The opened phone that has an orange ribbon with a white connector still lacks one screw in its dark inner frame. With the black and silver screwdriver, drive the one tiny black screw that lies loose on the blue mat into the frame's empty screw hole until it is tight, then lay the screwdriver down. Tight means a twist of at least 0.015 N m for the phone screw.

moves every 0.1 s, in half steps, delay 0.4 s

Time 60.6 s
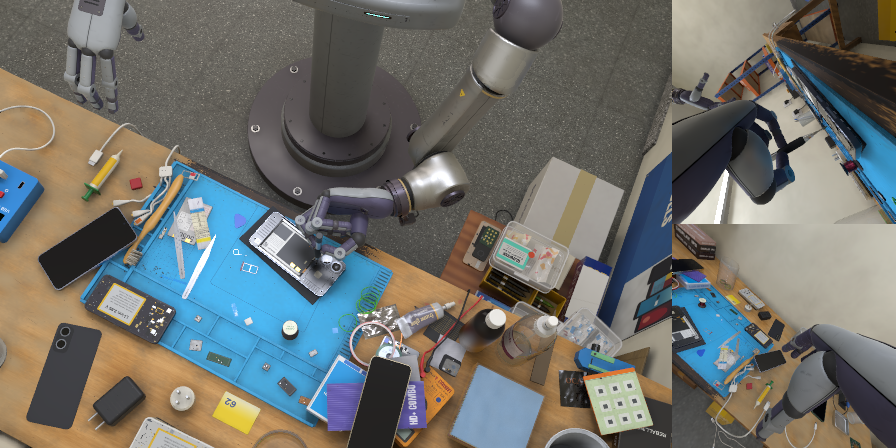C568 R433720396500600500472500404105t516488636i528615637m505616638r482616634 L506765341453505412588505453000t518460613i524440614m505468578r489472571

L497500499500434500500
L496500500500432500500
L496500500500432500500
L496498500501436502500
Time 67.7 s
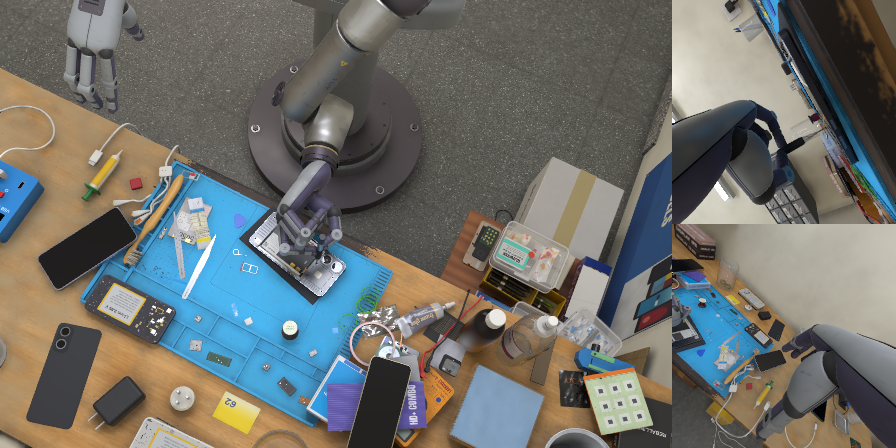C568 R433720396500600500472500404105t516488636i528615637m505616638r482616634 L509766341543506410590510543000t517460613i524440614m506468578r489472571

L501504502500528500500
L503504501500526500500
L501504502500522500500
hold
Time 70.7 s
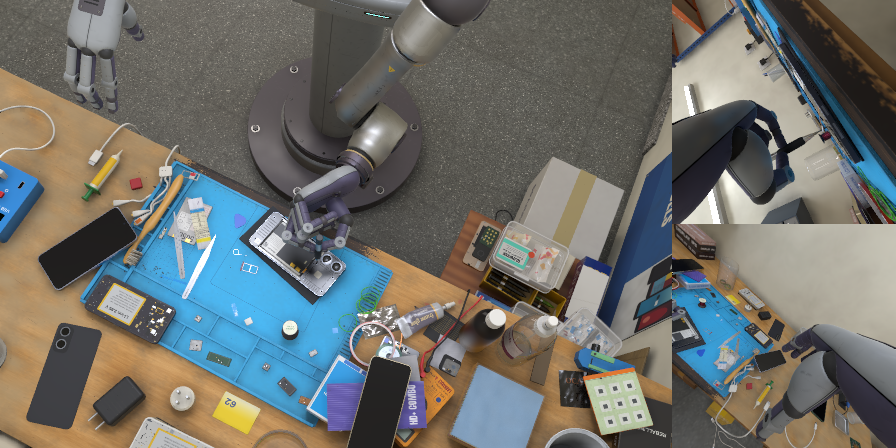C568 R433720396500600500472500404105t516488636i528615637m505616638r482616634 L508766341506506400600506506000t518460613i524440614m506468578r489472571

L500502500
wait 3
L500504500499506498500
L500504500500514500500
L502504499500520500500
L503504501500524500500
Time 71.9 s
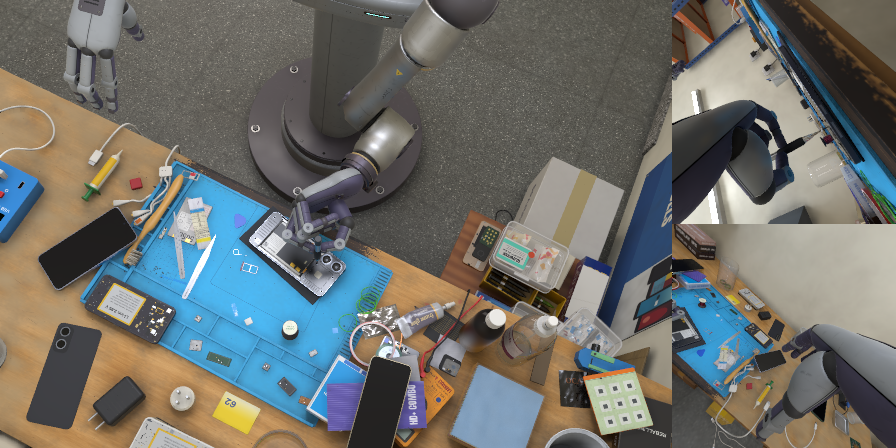C568 R433720396500600500472500404105t516488636i528615637m506616638r482616634 L507766340498505400600506498000t517460613i524440614m506468578r489472571

L502504499500528500500
L503504501502528499500
L503504501502526499500
L502504499500526500500
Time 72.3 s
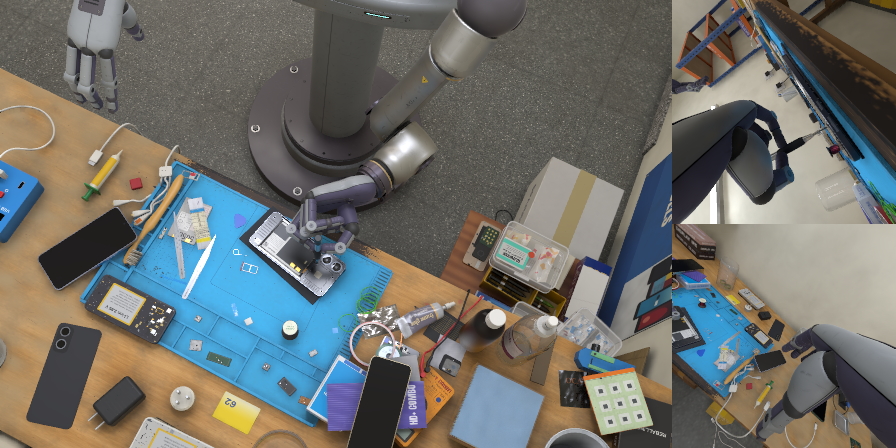C568 R433720396500600500472500404105t516488636i528615637m505616638r482616634 L507766341477505403597506478000t517460613i524440614m506468578r489472571

L502504499500526500500
L503504501500526500500
L503504501500524500500
L502504499500524500500
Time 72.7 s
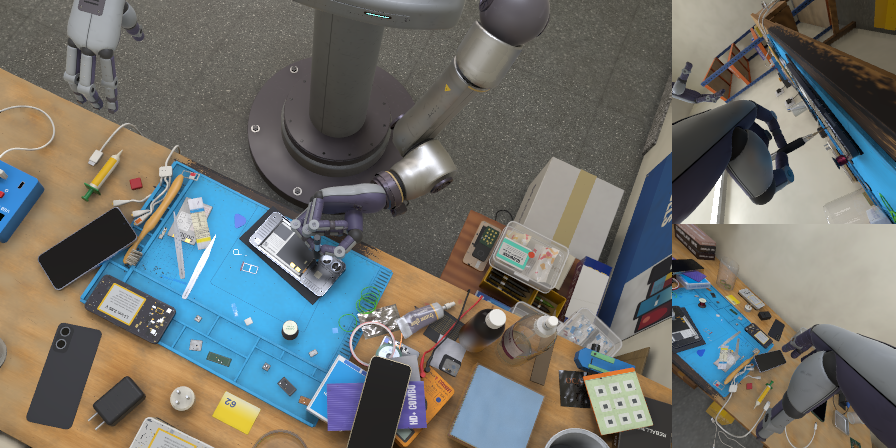C568 R433720396500600500472500404105t516488636i528615637m506616638r482616634 L506766341461505408592506461000t517460613i524439614m505468578r489472571

L500504500500522500500
L502504499500518500500
hold
hold
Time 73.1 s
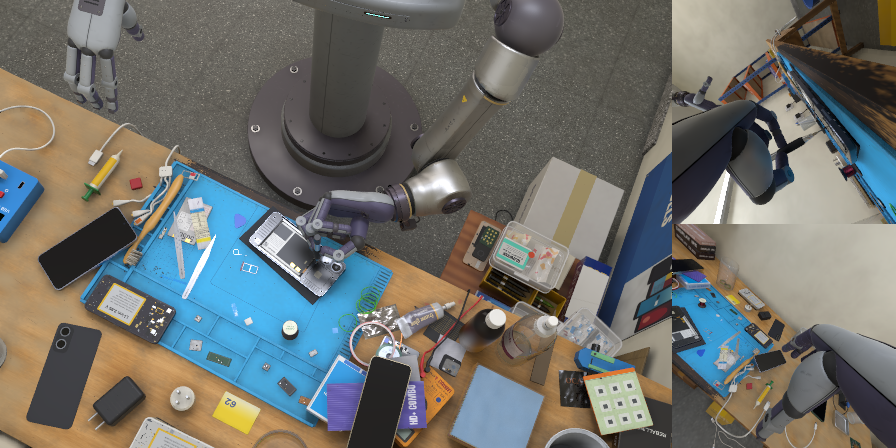C568 R433720396500600500472500404105t516488636i528615637m506616638r482616634 L506766341443505418582505444000t517460613i524439614m506468578r489472571

L501504502
hold
hold
L500500500
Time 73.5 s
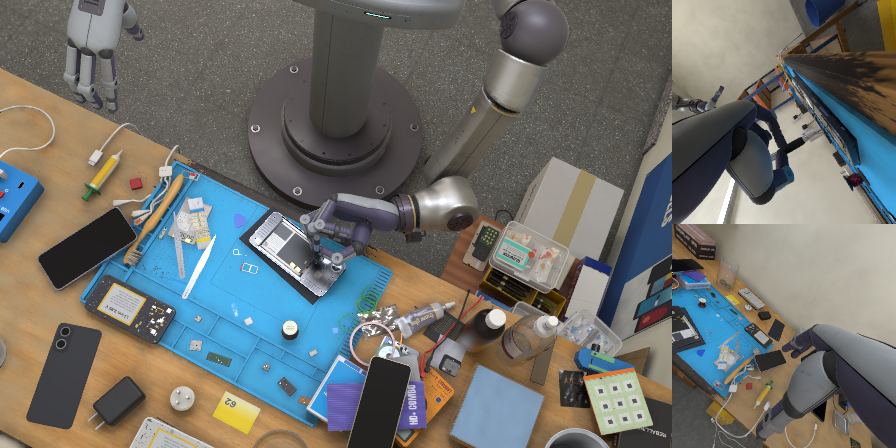C568 R433720396500600500472500404105t516488636i528615637m505616638r482616634 L505766341434505425575505434000t517460613i524439614m505468578r489472571

L500494500
L500492500499492503500
L501492502496482506500
L501494502497478504500
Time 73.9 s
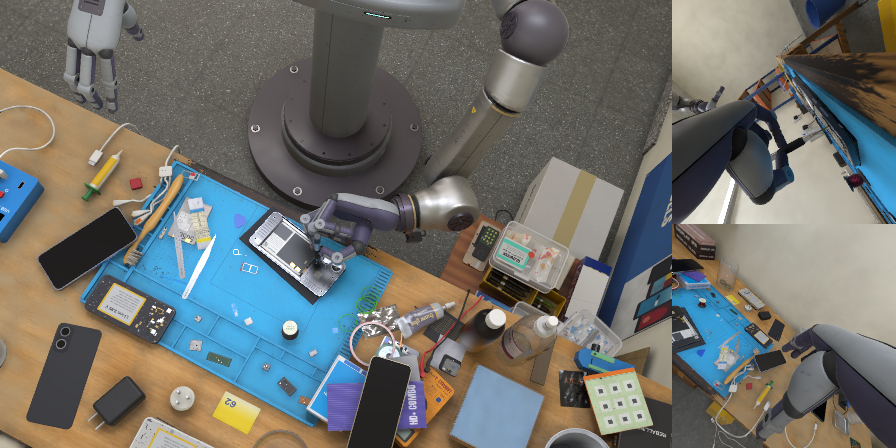C568 R433720396500600500472500404105t516488636i528615637m505616638r482616634 L505766342434505425575505434000t517460613i524439614m506468578r489472571

L500496500498474501500
L498498501498460501500
L496500502501444502500
L498500501500436500500
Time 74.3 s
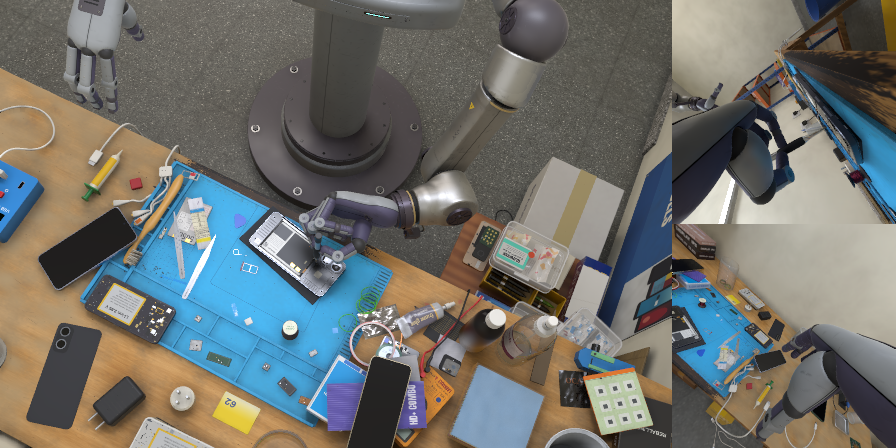C568 R433720396500600500472500404105t516488636i528615637m506616638r482616634 L505765342437504423577506437000t518460613i524440614m505468578r489472571

L500500500499436498500
L498500501502434499500
L498500501502434499500
L496500500500434500500
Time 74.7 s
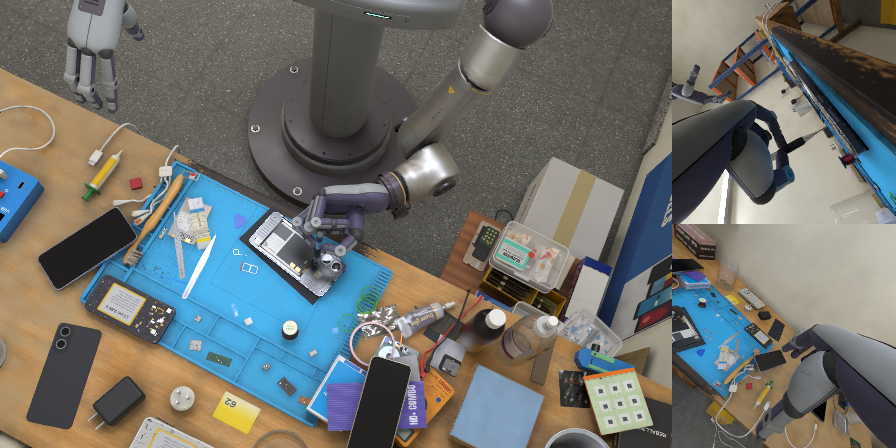C568 R433720396500600500472500404105t516488636i528615637m506616638r482616634 L506764341464502407593507464000t518460613i524440614m506468578r489472571

L496500500500434500500
L496500500500434500500
L496500500500434500500
L496502500498442501500
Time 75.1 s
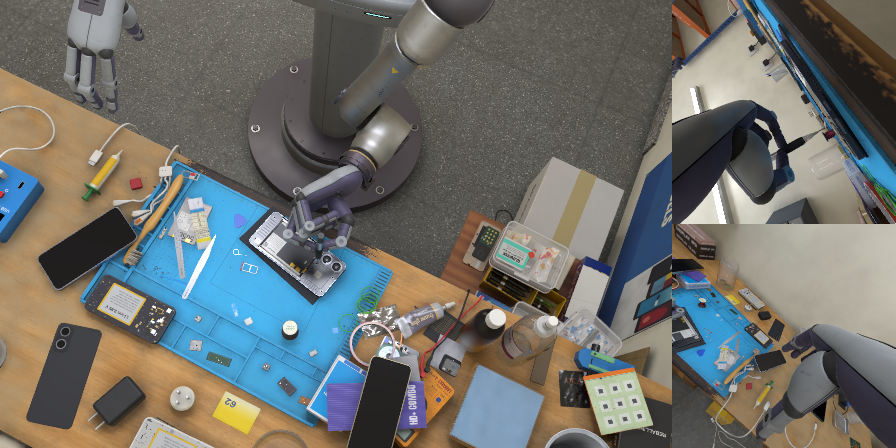C568 R433720396500600500472500404105t516488636i528615637m506616638r482616634 L508764341510502401599507510000t518460613i524440614m505468578r489472571

L496504500499454503500
L497504499501472502500
L496502500
L500502500
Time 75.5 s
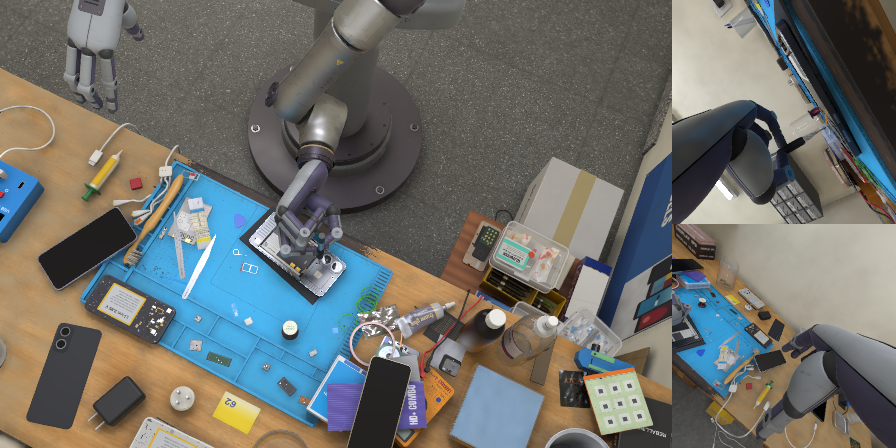C568 R433720396500600500472500404105t516488636i528615637m506616638r482616634 L510765341555502417583506555000t518460613i524440614m506468578r489472571

hold
hold
hold
L498500501
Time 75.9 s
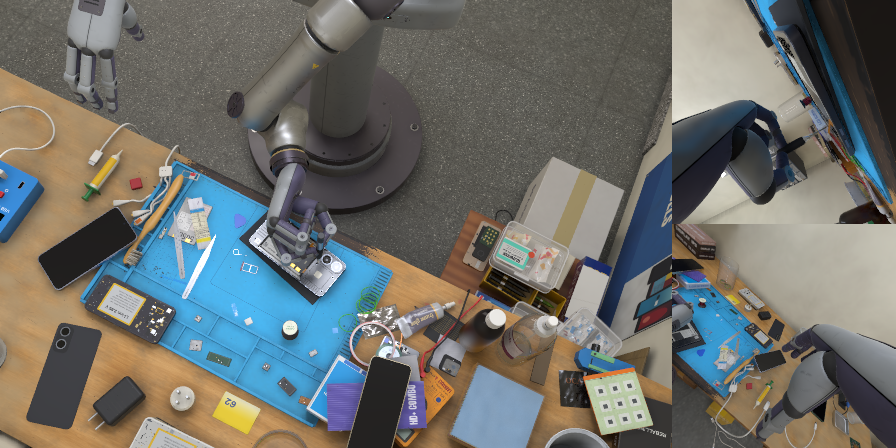C568 R433720396500600500472500404105t516488636i528615637m505616638r482616634 L510766342572503431569507572000t518460613i524440614m505468578r489472571

L496500502
hold
hold
L500502500
L500504500
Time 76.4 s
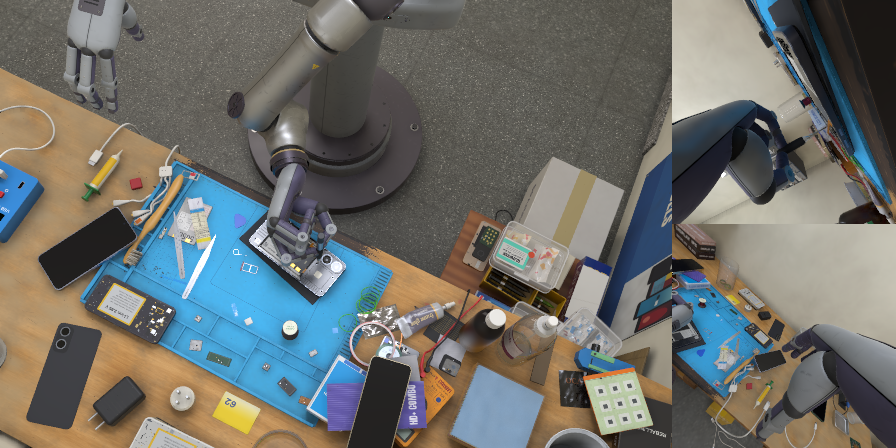C568 R433720396500600500472500404105t516488636i528615637m505616638r482616634 L510766342572503431569507572000t518460613i524440614m506468578r489472571

L500504500
L500506500
hold
hold
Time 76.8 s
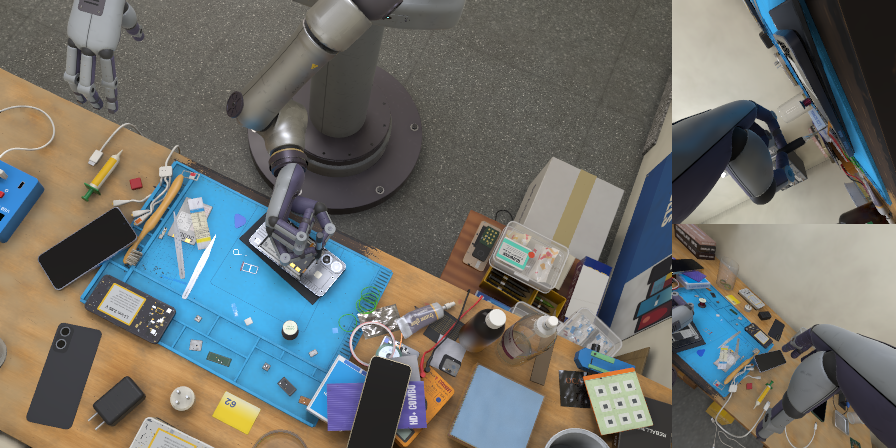C568 R433720396500600500472500404105t516488636i528615637m505616638r482616634 L510766342572503431569507572000t518460613i524440614m505468578r489472571

hold
L502504499500506500500
L502504499500514500500
L503504501502520499500
L501504502502524499500
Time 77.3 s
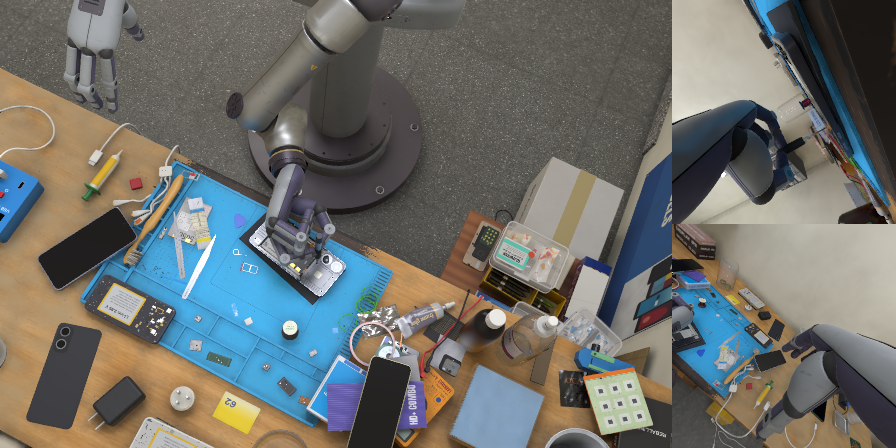C568 R433720396500600500472500404105t516488636i528615637m506616638r482616634 L510766342572503431569507572000t517460613i524440614m505468578r489472571

L501504502500528500500
L503504501499528498500
L503504501499528498500
L501504502500528500500
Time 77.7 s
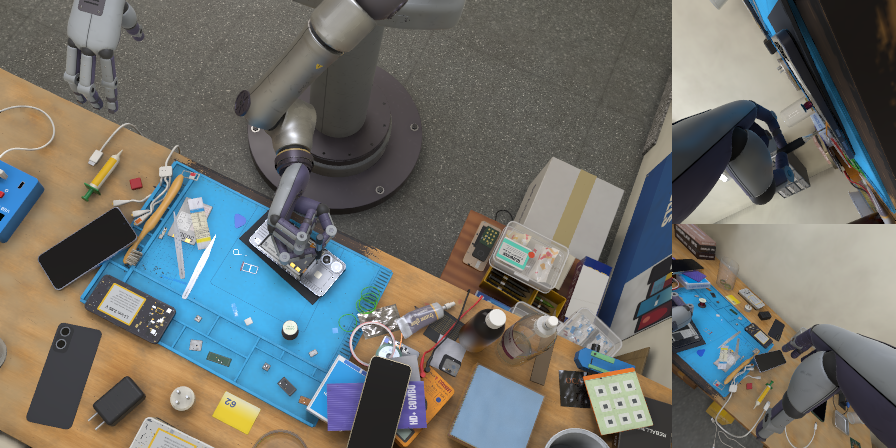C568 R433720396500600500472500404105t516488636i528615637m506616638r482616634 L510766342566503425575507566000t517460613i524439614m506468578r489472571

L503504501500528500500
L503504501500528500500
L503504501502530499500
L501504502502530499500
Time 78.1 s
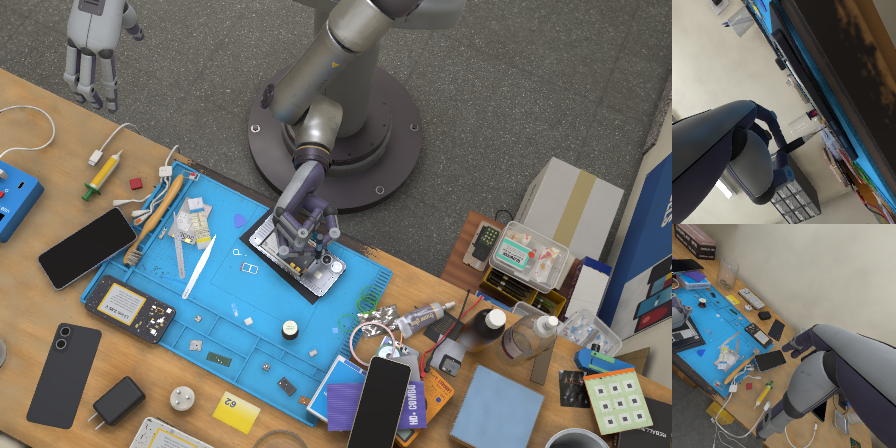C568 R433720396500600500472500404105t516488636i528615637m506616638r482616634 L509766342549502413587507549000t517460613i524439614m505468578r489472571

L503504501500528500500
L503504501500528500500
L501504502500526500500
L501504502500522500500
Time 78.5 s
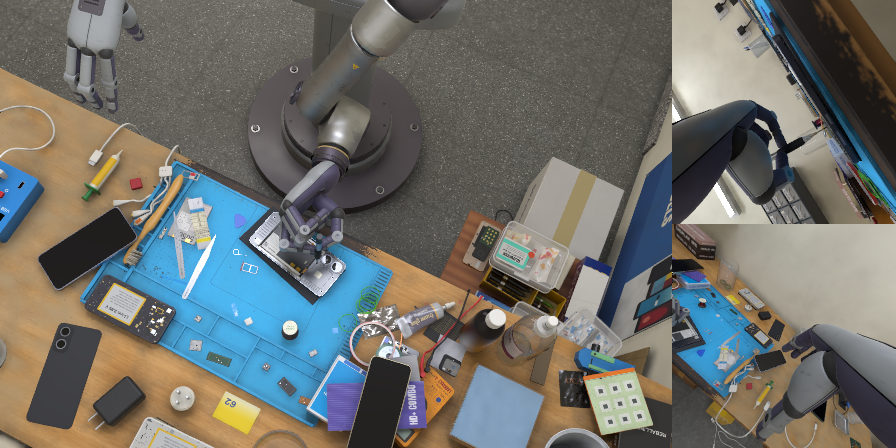C568 R433720396500600500472500404105t516488636i528615637m506616638r482616634 L509766341533502406594507533000t517460613i524439614m505468578r489472571

hold
hold
hold
hold
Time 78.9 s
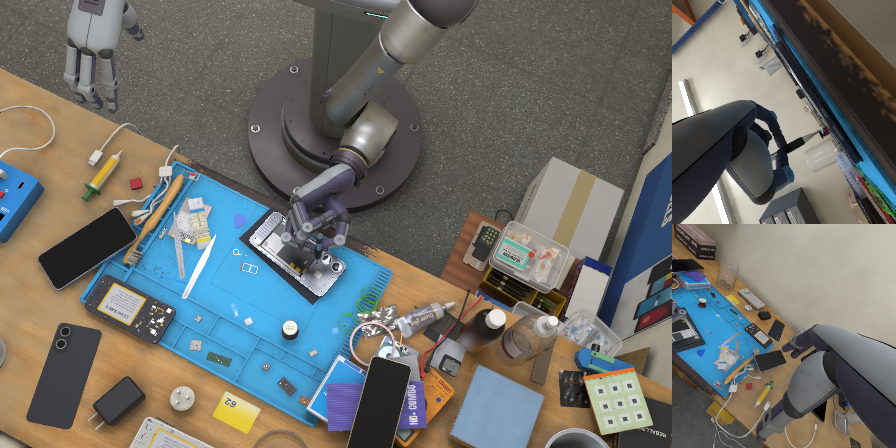C568 R433720396500600500472500404105t516488636i528615637m506616638r482616634 L508766341511502401599507511000t517460613i524439614m506468578r489472571

L500504500500508500500
L500504500500514500500
L503504501500520500500
L501504502502526499500
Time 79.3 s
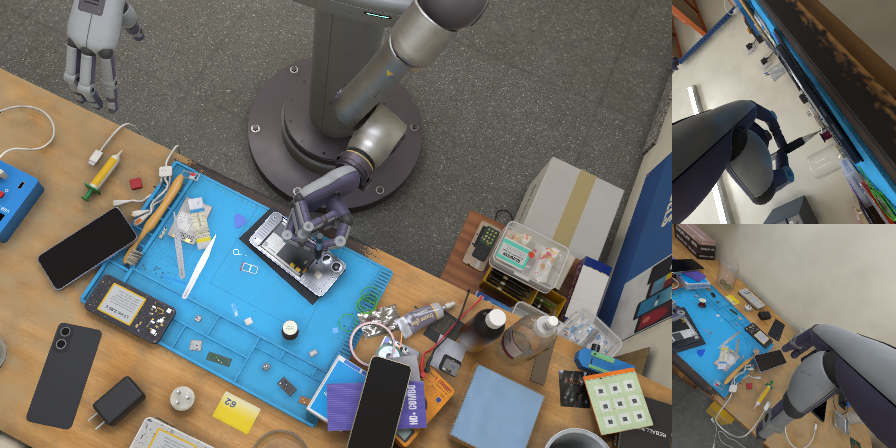C568 R433720396500600500472500404105t516488636i528615637m506616638r482616634 L508766341506502400600507506000t517460613i524439614m505468578r489472571

L503504501502528499500
L503504501500530500500
L502504499500530500500
L500504500500528500500
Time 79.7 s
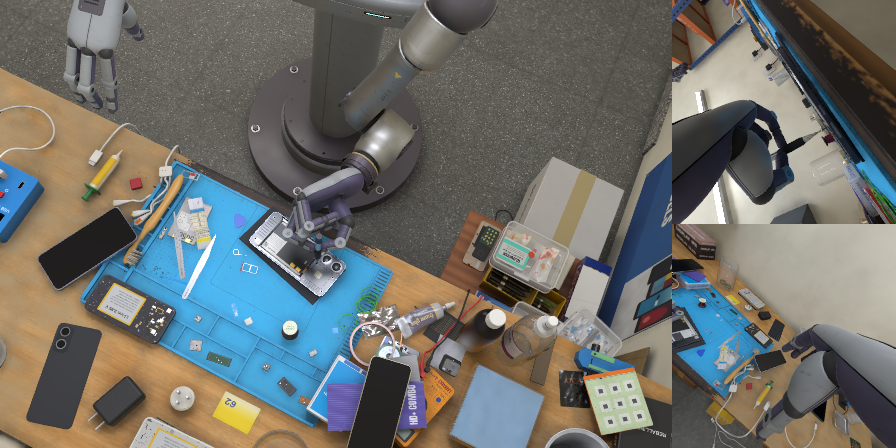C568 R433720396500600500472500404105t516488636i528615637m505616638r482616634 L508766341497502400600507498000t517460613i524439614m506468578r489472571

L501504502500528500500
L501504502500528500500
L502504499500528500500
L502504499500526500500
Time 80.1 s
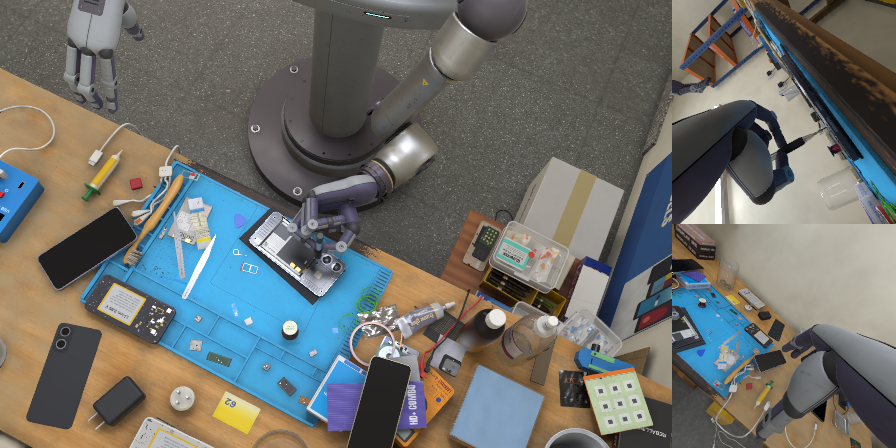C568 R433720396500600500472500404105t516488636i528615637m505616638r482616634 L507766341477503403597507477000t517460613i524439614m506468578r489472571

L503504501500526500500
L501504502500526500500
L500504500500524500500
L500502500500524500500
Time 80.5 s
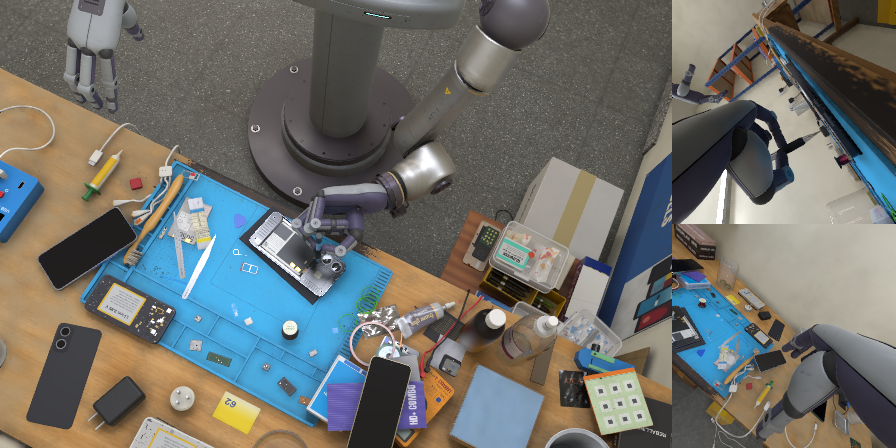C568 R433720396500600500472500404105t516488636i528615637m505616638r482616634 L506766341458502409591507458000t517460613i524439614m506468578r489472571

L500502500500522500500
L501504502500518500500
hold
L500504500500504500500
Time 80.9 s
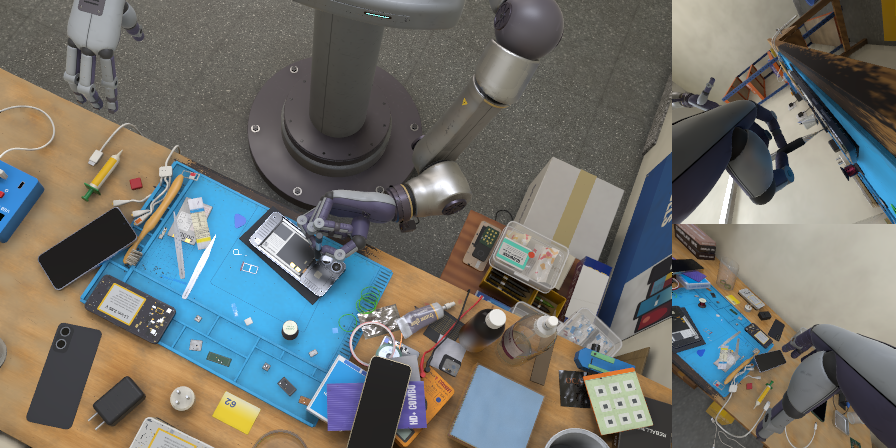C568 R433720396500600500472500404105t516488636i528615637m506616638r482616634 L506766342443502418582506443000t517460613i524439614m505468578r489472571

hold
hold
L501498502
L500494500502498499500
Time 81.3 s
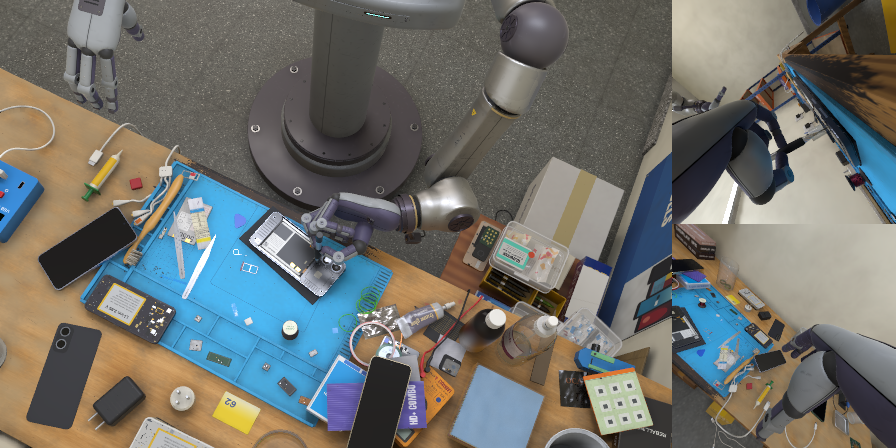C568 R433720396500600500472500404105t516488636i528615637m506616638r482616634 L506766342433502425575506434000t517460613i524439614m505468578r489472571

L498492501502490499500
L497492499502482499500
L498494501500478500500
L498496501500474500500
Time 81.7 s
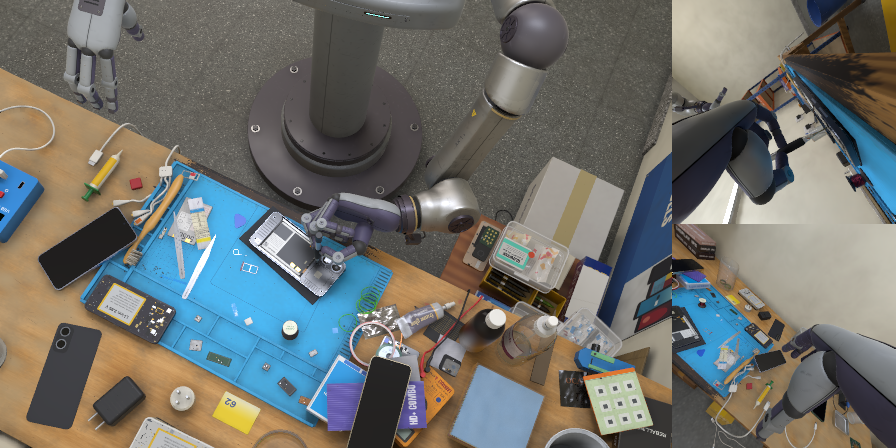C568 R433720396500600500472500404105t516488636i528615637m506616638r482616634 L506766342433502426574506433000t517460613i524439614m505468578r489472571

L498498501500460500500
L496500500500446500500
L496500502500438500500
L498502501502434499500
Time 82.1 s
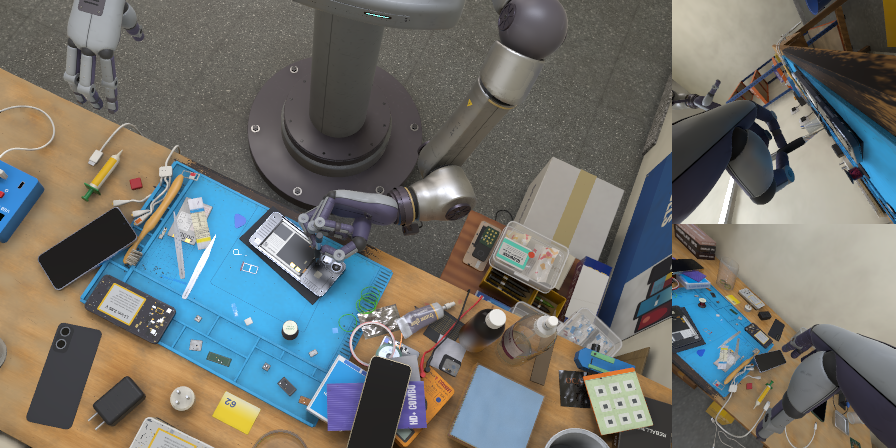C568 R433720396500600500472500404105t516488636i528615637m505616638r482616634 L506765342442503419581507442000t518460613i524439614m505468578r489472571

L498500501501432497500
L497500499499434498500
L497500499500434500500
L497500499500434500500
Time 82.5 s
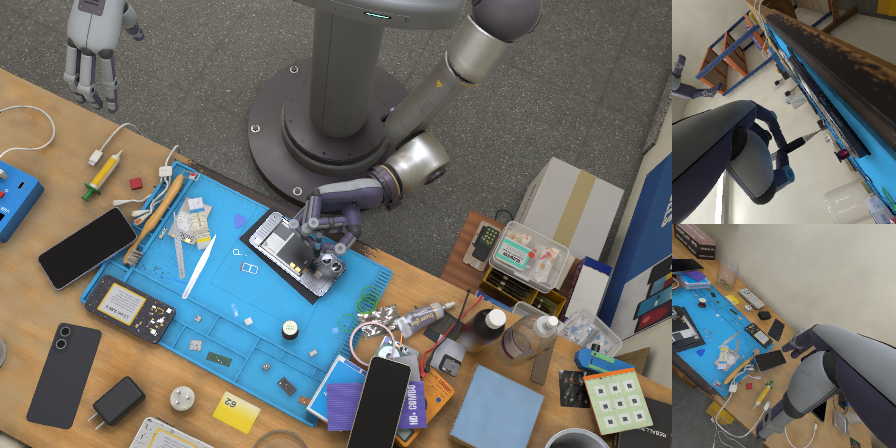C568 R433720396500600500472500404105t516488636i528615637m505616638r482616634 L507765341474503404596507474000t518460613i524439614m505468578r489472571

L496498500498432501500
L496500500498434501500
L496502500500442500500
L496504500501452502500
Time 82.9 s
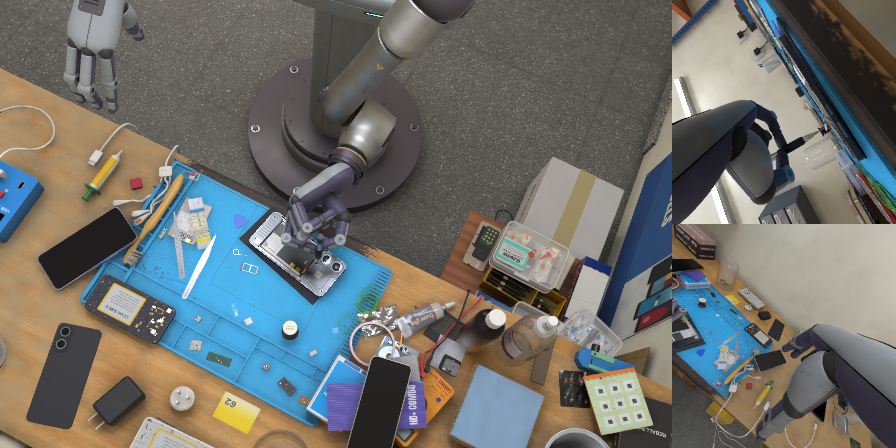C568 R433720396500600500472500404105t516488636i528615637m506616638r482616634 L508765341515504401599506516000t518460613i524439614m506468578r489472571

L497504499501472502500
L498504501
hold
hold
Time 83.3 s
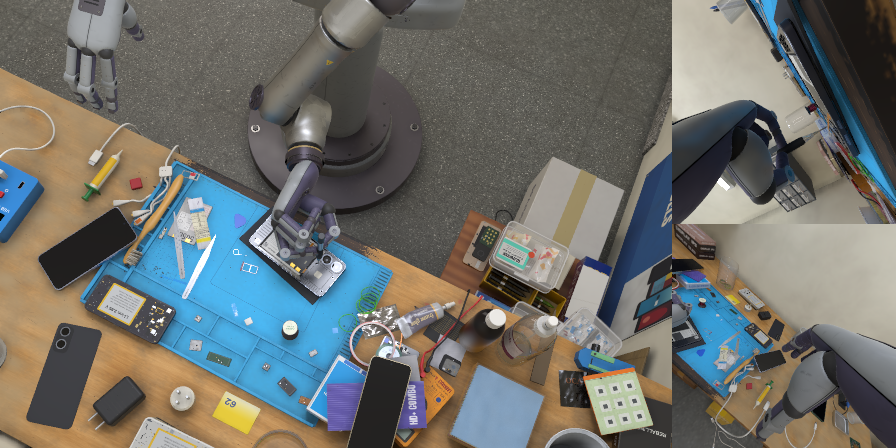C568 R433720396500600500472500404105t516488636i528615637m506616638r482616634 L510765341559503419580507559000t518460613i524439614m506468578r489472571

hold
hold
L499500498
hold
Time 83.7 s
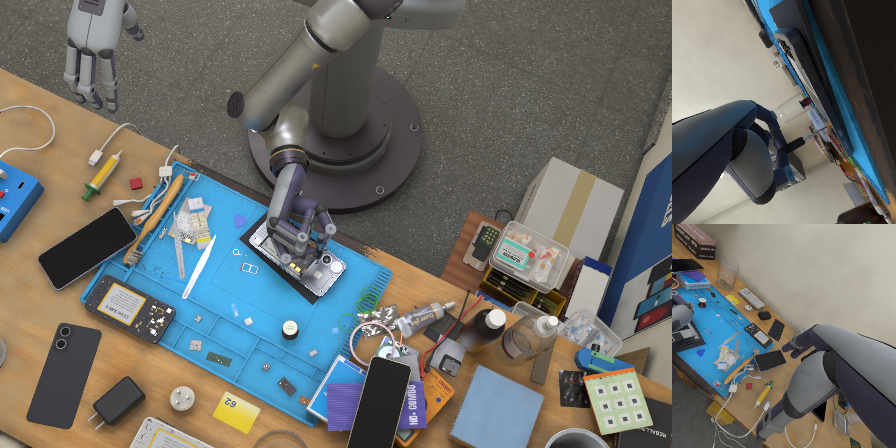C568 R433720396500600500472500404105t516488636i528615637m506616638r482616634 L510766342572504431569507572000t518460613i524439614m505468578r489472571

L500502500
L500506500
L500506500
L500504500
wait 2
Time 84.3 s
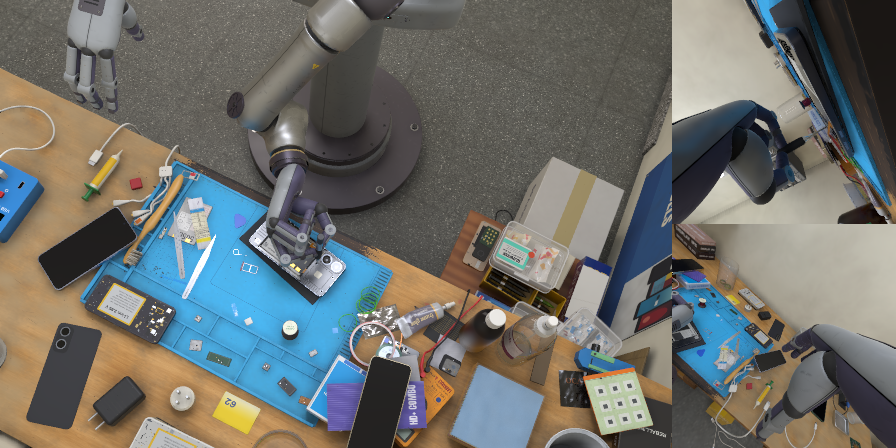C568 R433720396500600500472500404105t516488636i528615637m506616638r482616634 L510766342572504431569507572000t518460613i524439614m506468578r489472571

L501504502500506500500
L501504502500514500500
L503504501500520500500
L503504501502524499500
L501504502502528499500
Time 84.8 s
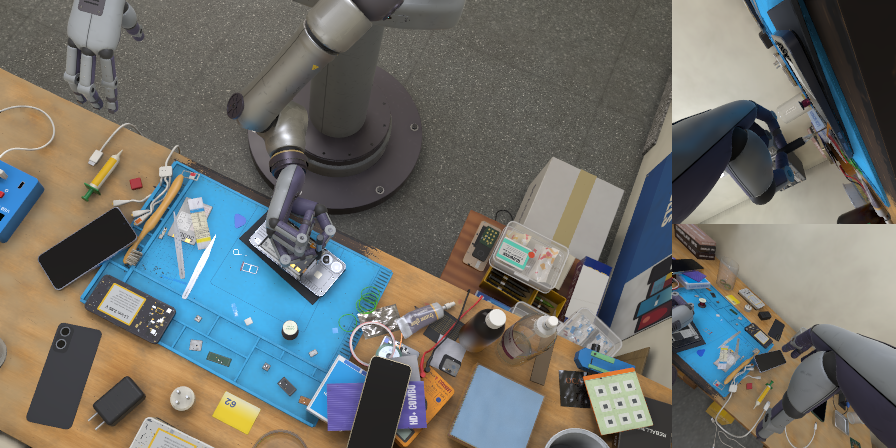C568 R433720396500600500472500404105t516488636i528615637m506616638r482616634 L510766342572504430569507572000t517460613i524439614m506468578r489472571

L501504502500528500500
L503504501500528500500
L503504501500528500500
L503504501500528500500
